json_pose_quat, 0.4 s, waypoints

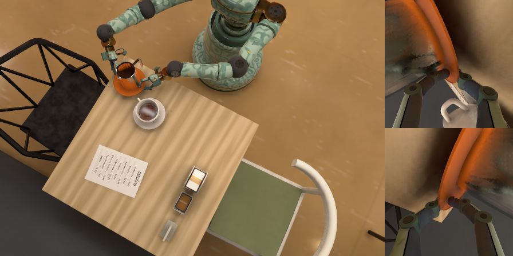R 620 -299 30, 66 60 -44, -6 64 77, 1, tips 0 -8 97, 0 3 96. L 619 -182 30, 65 -61 -44, 7 64 -77, 1, tips 0 8 97, 0 -4 96. Camera 853 188 1169, -16 -9 -98, -47 88 0
{"right": {"position": [0.620, -0.299, 0.030], "rotation": [0.335, 0.125, 0.840, 0.408], "gripper": 0.001, "thumb": [0.000, -0.008, 0.097], "index": [0.000, 0.003, 0.096]}, "left": {"position": [0.619, -0.182, 0.030], "rotation": [0.331, -0.120, 0.841, -0.410], "gripper": 0.001, "thumb": [0.000, 0.008, 0.097], "index": [0.000, -0.004, 0.096]}}

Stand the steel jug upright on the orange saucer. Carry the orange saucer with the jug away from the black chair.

{"right": {"position": [0.619, -0.299, 0.032], "rotation": [0.334, 0.125, 0.842, 0.406], "gripper": 0.000, "thumb": [0.000, 0.012, 0.085], "index": [0.000, -0.020, 0.077]}, "left": {"position": [0.618, -0.181, 0.032], "rotation": [0.331, -0.119, 0.842, -0.409], "gripper": 0.000, "thumb": [0.000, -0.012, 0.084], "index": [0.000, 0.020, 0.079]}}
